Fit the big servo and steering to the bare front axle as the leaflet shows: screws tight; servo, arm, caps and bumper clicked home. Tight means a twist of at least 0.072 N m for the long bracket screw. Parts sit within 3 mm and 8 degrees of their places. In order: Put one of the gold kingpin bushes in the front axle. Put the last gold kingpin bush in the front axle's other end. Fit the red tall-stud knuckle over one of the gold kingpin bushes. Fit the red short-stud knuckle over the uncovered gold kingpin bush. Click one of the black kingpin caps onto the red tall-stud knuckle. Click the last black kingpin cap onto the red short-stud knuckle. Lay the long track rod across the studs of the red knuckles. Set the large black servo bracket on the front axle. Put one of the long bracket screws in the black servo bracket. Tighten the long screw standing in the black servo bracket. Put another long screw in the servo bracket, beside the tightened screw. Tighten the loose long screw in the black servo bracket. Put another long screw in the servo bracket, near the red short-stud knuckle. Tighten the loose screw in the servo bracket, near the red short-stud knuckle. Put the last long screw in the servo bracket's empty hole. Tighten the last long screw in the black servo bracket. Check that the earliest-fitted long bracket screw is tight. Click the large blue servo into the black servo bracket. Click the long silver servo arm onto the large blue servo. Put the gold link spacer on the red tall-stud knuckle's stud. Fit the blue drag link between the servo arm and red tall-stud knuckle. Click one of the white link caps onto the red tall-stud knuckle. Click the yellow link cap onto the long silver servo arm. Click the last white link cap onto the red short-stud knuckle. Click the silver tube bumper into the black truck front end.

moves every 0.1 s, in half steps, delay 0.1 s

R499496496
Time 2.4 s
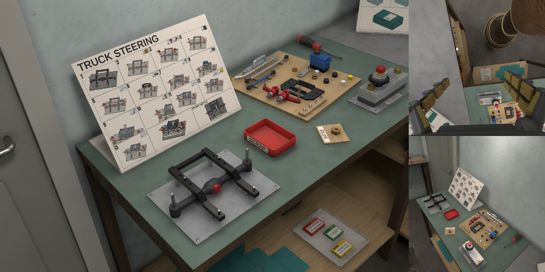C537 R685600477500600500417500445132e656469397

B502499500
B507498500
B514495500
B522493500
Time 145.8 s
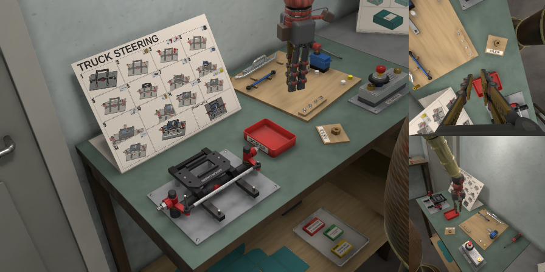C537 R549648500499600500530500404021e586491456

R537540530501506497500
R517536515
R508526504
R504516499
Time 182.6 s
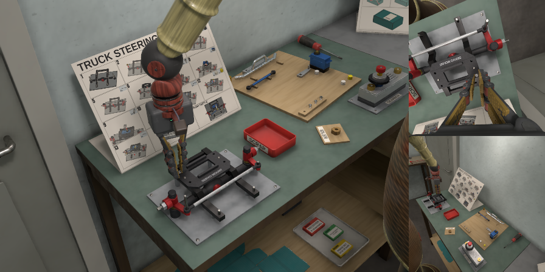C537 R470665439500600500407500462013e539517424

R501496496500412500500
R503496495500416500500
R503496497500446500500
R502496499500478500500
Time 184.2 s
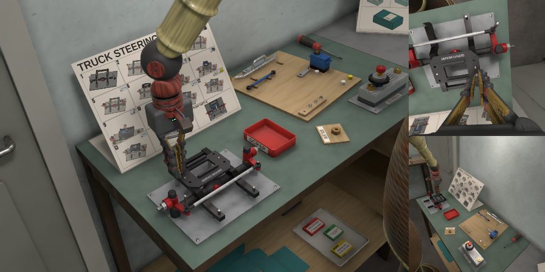C537 R470665439500600500411500455008e539517424

R499496498500466500500
R499496496500430500500
R501496496500412500500
R501496496500414500495
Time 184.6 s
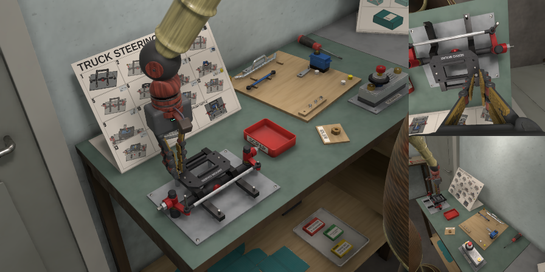C537 R470665439500600500419500441013e539517424

R503496497500446500500
hold
hold
R503496501498508501500
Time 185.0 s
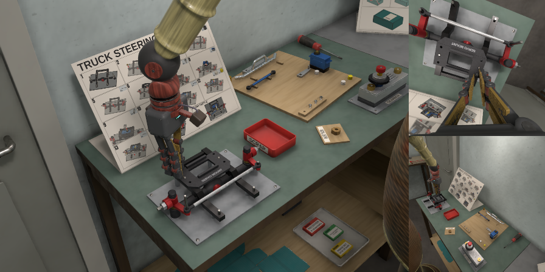C537 R470665439500600500449501414012e538517423

R503496501499536503500
R505496503501568502497
R505496503502586499500
R505496503500586500505
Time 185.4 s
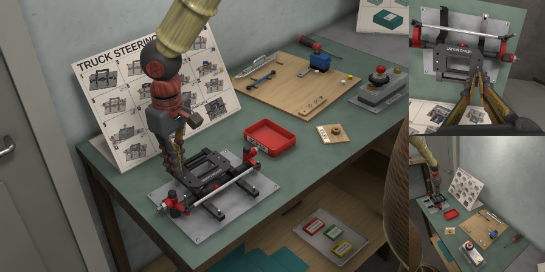C537 R470665439500600500429500429008e539517424

R504496501500556500500
R502496499500516500500
R499496498500466500500
R499496496501428502500
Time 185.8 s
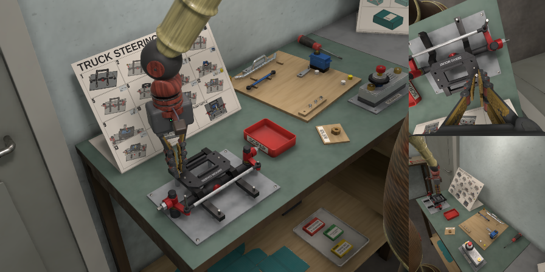C537 R471665439500600500407500462008e539517424

R501496496500410500500
R501496496500414500495
R501496497500446500500
hold
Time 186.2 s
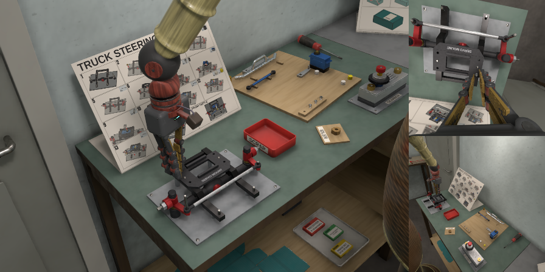C537 R469665439500600500442500418013e538517424

hold
R504496499498508501500
R504496501500538500500
R504496501500570500497
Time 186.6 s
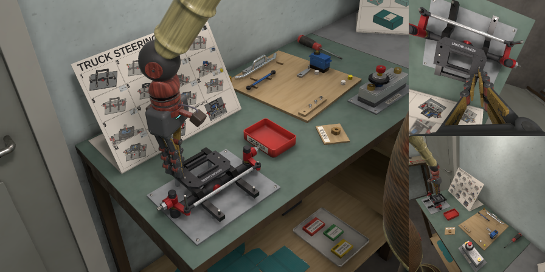C537 R470665439500600500448500415008e538517424

R507496502501586502500
R506496500501584502505
R504496501500554500500
R502496499500516500500
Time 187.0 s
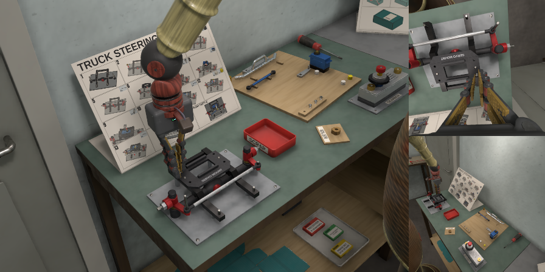C537 R470665439500600500411500455007e539517424

R499496498500468500500
R499496496500430500500
R499496496500412500500
R501496496500414500495
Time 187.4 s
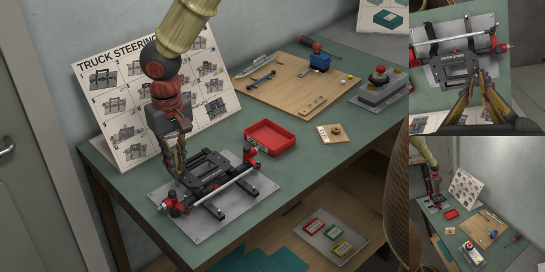C537 R470665439500600500419500441013e539517424

R503496497500446500500
hold
hold
R504496501500508500500
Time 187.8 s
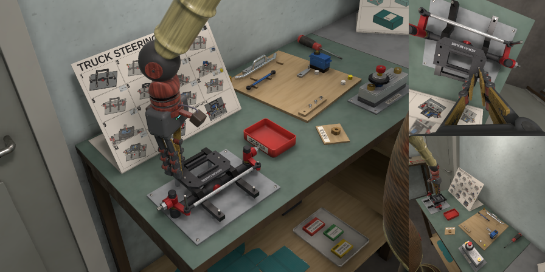C537 R470665439500600500449500414013e538517423

R504496501500536500500
R504496501500568500500
R505496503501586502500
R505496503501586502504
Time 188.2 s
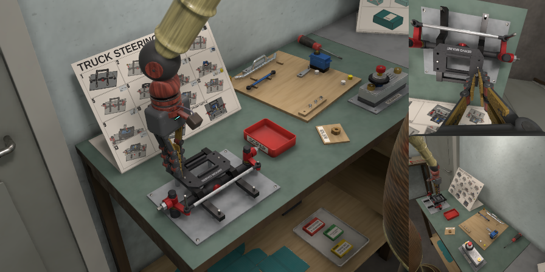C537 R470665439500600500424500435008e539517424

R504496501500556500500
R502496499500516500500
R499496498500466500500
R499496496500428500500
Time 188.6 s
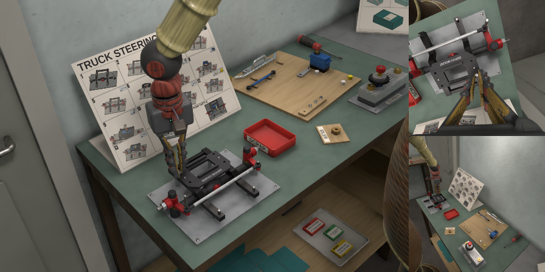C537 R470665439500600500407500463010e539517424

R501496496498412501500
R501496496498414501495
R501496497501446502500
hold
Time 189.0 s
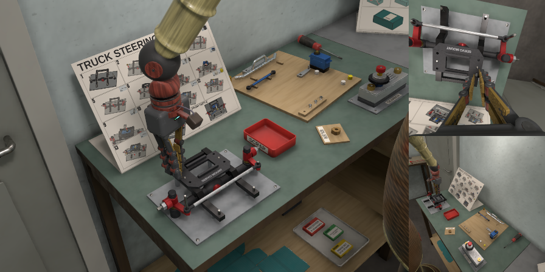C537 R470665439500600500442500419012e538517424

hold
R502494499500508500500
R504494501500536500500
R504494501500568500500
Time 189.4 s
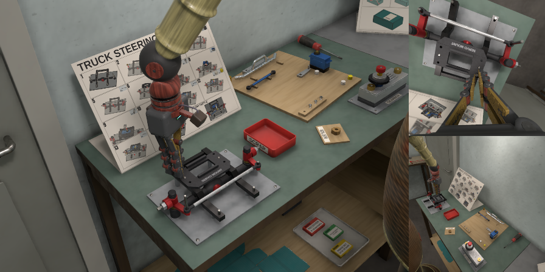C537 R470665439500600500447500415008e539517424

R505494503500586500500
R504494501500586500505
R504494501500556500500
R502494499501516502500
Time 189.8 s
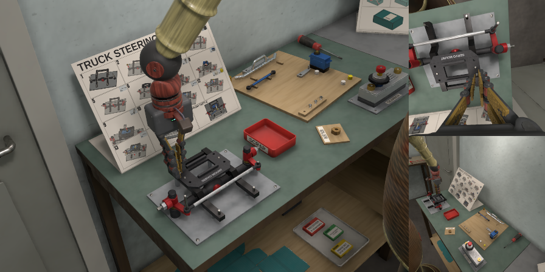C537 R470665439500600500411501455008e539517424

R499494496499466503500
R499494496498428501500
R501496497500412500500
R501498497500416500500
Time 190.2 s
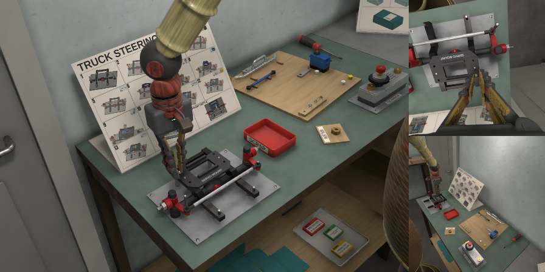C537 R470665439500600500420500440013e539517424

R503498497500446500500
hold
hold
R502496499500500500500
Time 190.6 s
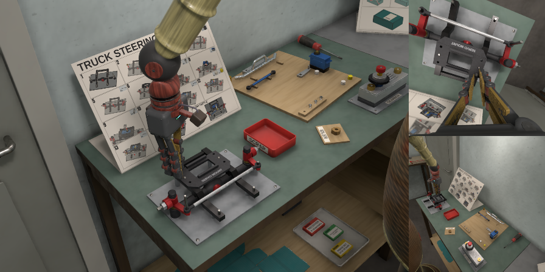C537 R470665439500600500450500414013e539517424

R502496499
R502496499500500500495
hold
R504496499500502500500
hold
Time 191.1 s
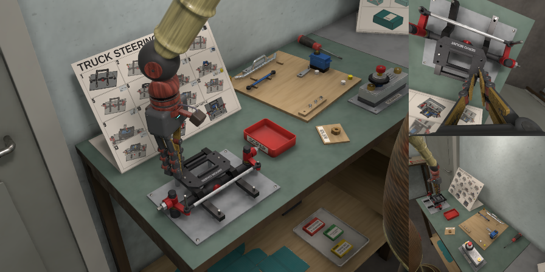C537 R469665439500600500450500414013e538517424

R504496501500508500500
R504496501500536500500
R504496501500568500500
R506496500501586502500
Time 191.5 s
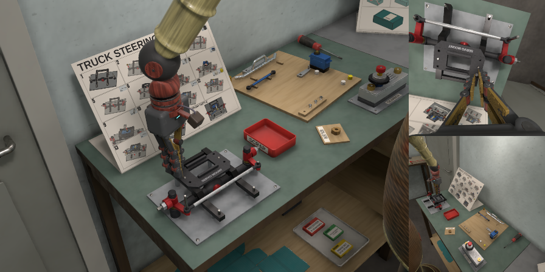C537 R470665439500600500435500424008e538517424

R506496500501586502504
R504496499500556500500
R501496497500516500500
R499496496500468500500
